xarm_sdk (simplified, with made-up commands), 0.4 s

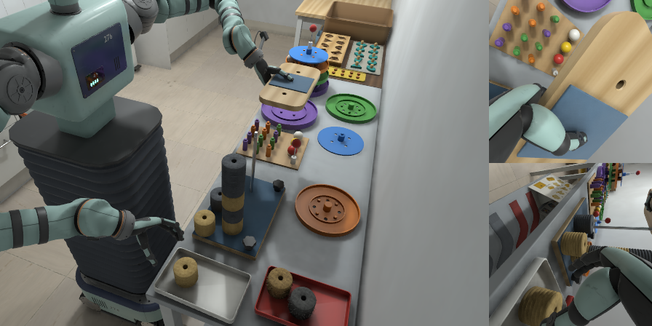R 370 -263 79, 62 -17 -77, 26 97 0, 72, tips 13 -3 105, 18 81 105, 4 82 105. L 525 258 296, 99 -16 0, 0 0 100, 15, tips 12 -26 104, 18 -53 106, 3 -54 105. Base. Camera 672 -655 787, -21 71 -67, 95 32 4
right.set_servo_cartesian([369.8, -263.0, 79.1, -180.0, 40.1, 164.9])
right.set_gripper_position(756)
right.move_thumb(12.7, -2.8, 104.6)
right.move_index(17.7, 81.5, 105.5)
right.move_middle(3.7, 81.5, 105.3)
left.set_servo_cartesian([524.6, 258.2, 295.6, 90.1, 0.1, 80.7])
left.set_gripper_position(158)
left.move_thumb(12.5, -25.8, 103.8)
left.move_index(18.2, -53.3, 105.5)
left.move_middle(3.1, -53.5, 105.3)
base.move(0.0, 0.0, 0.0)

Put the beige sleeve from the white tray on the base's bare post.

right.set_servo_cartesian([400.7, -271.6, 52.2, -180.0, 40.1, 164.9])
right.set_gripper_position(759)
right.move_thumb(12.8, -3.5, 104.6)
right.move_index(17.6, 81.6, 105.5)
right.move_middle(3.8, 81.7, 105.3)
left.set_servo_cartesian([524.6, 258.0, 296.0, 90.1, 0.2, 80.7])
left.set_gripper_position(1)
left.move_thumb(13.0, -39.7, 99.9)
left.move_index(17.4, -42.3, 102.0)
left.move_middle(3.4, -47.3, 103.1)
